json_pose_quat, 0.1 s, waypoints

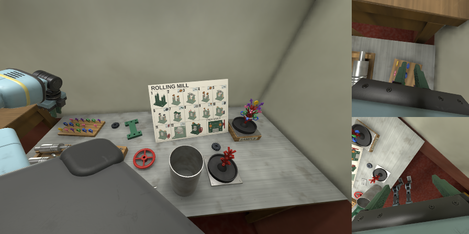R 535 -257 384, 0 0 -100, 0 -100 0, 110. L 189 866 119, -24 38 -90, 83 55 1, 21. Base. Head 36 41. Camera 172 50 522, 61 44 -66, 59 -81 0
{"right": {"position": [0.535, -0.257, 0.384], "rotation": [0.000, -1.000, -0.001, -0.001], "gripper": 0.110}, "left": {"position": [0.189, 0.866, 0.119], "rotation": [0.198, -0.458, -0.859, -0.113], "gripper": 0.021}, "base": [0.000, 0.000, 0.000], "head": [0.630, 0.717]}

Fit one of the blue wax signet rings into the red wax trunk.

{"right": {"position": [0.535, -0.258, 0.384], "rotation": [0.000, -1.000, 0.000, 0.000]}, "left": {"rotation": [0.198, -0.459, -0.858, -0.116], "gripper": 0.020}, "head": [0.623, 0.714]}
